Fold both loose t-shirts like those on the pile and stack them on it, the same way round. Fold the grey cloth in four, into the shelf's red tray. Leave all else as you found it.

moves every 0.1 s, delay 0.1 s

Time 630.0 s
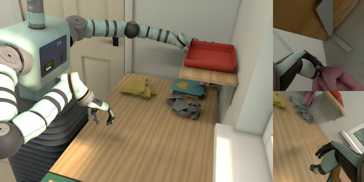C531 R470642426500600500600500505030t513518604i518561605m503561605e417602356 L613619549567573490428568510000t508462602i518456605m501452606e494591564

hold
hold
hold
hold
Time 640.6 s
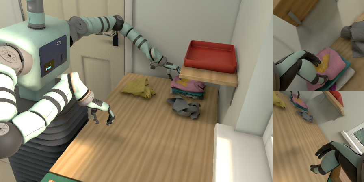C531 R470642426500600500600500505030t513518604i518561605m503561605e417602356 L564661554535593489411537528040t513487605i518434605m503434605e472591595

L499505500
L499505500
L499504499
L499502500
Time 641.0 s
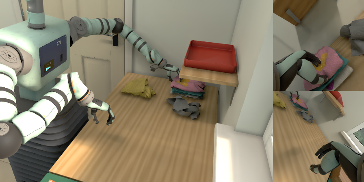C531 R470642426500600500600500505030t513518604i518561605m503561605e417602356 L564664554535593488411537528040t513487605i518434605m503434605e471595594

hold
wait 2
Lt500498500i500502500m500502500
L499499499t500494499m500501500
L500499499t500489498i500506499m500503499
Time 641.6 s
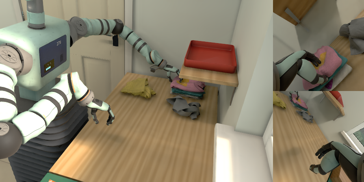C531 R470642426500600500600500505030t513518604i518561605m503561605e417602356 L564665554536593488411537528038t513486605i518435605m503435605e471596594

L500499499t501485497i500508499m500504499
L500499499t501487497i500508498m500505499
Lt501491498i500506499m500504500
L500498499t500494499i500505499m500504500
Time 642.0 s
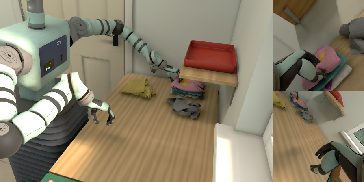C531 R470642426500600500600500505030t513518604i518561605m503561605e417602356 L565666554536593488411537528018t514472602i518443604m503439604e472596594

L500498499m500503500
L500499500t500495500i500504500m500504500
L500499500t500496499i500504499
L500499499t500495499i500505499m500503499
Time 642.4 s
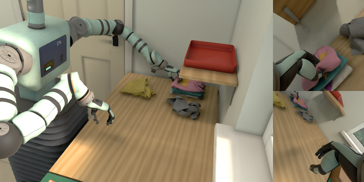C531 R470642426500600500600500505030t513518604i518561605m503561605e417602356 L565666553536593488411537528011t513468602i518446604m503443604e472597593

Lt500495498i499505499m500504499
L500499499
Lt501495499i500505499
L500499500i500505499
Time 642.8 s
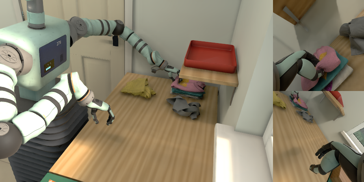C531 R470642426500600500600500505030t513518604i518561605m503561605e417602356 L566666553536593488411537527007t513467602i517448604m503446604e473597593

Lt501495499m500502500
Lt501494498i500505499
Li500506499m500503500
hold
Lt501493498
Li499506498m500503499
hold
Lt501492498i499507498
hold
L500498499
L502493499m500503499
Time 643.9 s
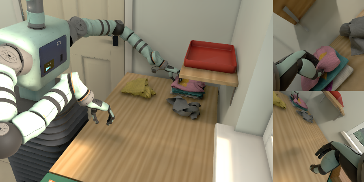C531 R470642426500600500600500505030t513518604i518561605m503561605e417602356 L566666553536593488411537528005t513467603i517449605m503448604e473597593

L503487499t501492497i500507498m500504499
L503484499i500507498
L504484499
L504484498t501491497
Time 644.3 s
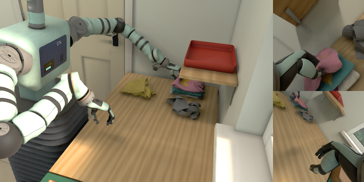C531 R470642426500600500600500505030t513518604i518561605m503561605e417602356 L568661553536593488411537528004t513466603i517450605m503449604e474593593

L504484498i500507498
L504484499
L503485499
L501489499i500508497m500504499
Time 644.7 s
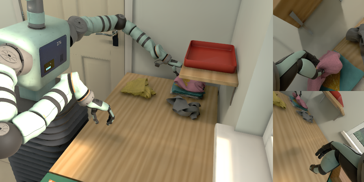C531 R470642426500600500600500505030t513518604i518561605m503561605e417602356 L570655552536593488411538527004t513466603i518450605m503449604e476588592

hold
hold
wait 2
L502491499500500499500
L506484498
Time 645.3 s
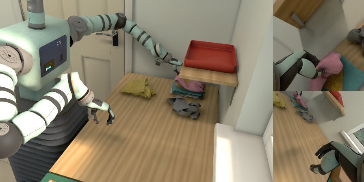C531 R470642426500600500600500505030t513518604i518561605m503561605e417602356 L570654552536593488411537527004t514467603i518450605m503450605e476586592

L507481497500500499500
L506481498500500498500
L506481498499500498500
L506481498
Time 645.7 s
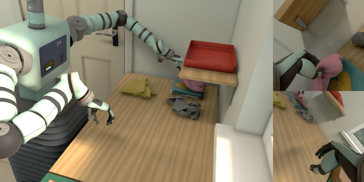C531 R470642426500600500600500505030t513518604i518561605m503561605e417602356 L574647552538592488412539528004t514467603i518450605m503450605e477582590

L504478498500500499500
L501475499
L500473499
Re500501500 L499473500e502474493
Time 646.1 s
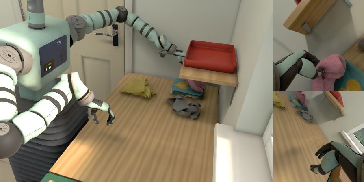C531 R470642426500600500600500505030t513518604i518561605m503561605e417602356 L576638551539591488413541527004t514467603i518450605m503450605e478575589

L493476500501501502500e499470493
L487478500501501504500
L485479502501500504500
L484480501502500504500
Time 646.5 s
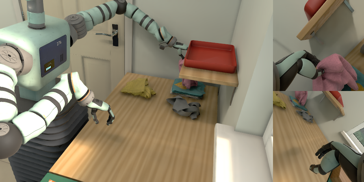C531 R470642426500600500600500505030t513518604i518561605m503561605e417602356 L574628551536592488412538528004t514467603i518450605m503450605e476563588

L484480501502500505500
L485480502502499504500e493475494
L491487501501500502500e494490500
L496496500
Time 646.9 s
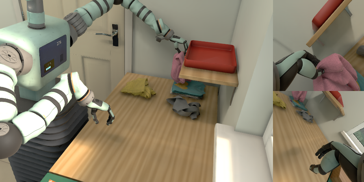C531 R470642426500600500600500505030t513518604i518561605m503561605e417602356 L567619552531595491410532528004t514467603i518450605m503450605e472551586

L499498500500500501500
L499498499
hold
hold
